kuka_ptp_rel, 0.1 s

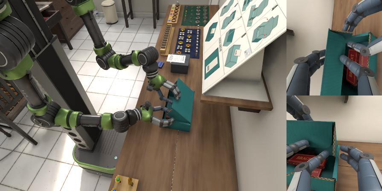R joints -7 -17 107 73 -40 13, 559 -95 893, 98 10 -15, 12 -99 11, 28, tips 0 -22 146, 12 23 147, -12 22 147. L joints -24 4 116 11 -99 9, 564 -25 942, 77 -41 -48, -53 -1 -84, 30, tips 0 23 145, 12 -25 147, -12 -24 147. Torso joints 600. Base. Camera 600 -549 1581, -22 62 -76, 97 23 -9

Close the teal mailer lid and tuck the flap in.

R: PTP_REL {A1 0.66, A2 -1.48, A3 2.19, A4 -1.22, A5 -0.77, A6 3.05}
R: GRIP(23.8)
L: GRIP(15.2)
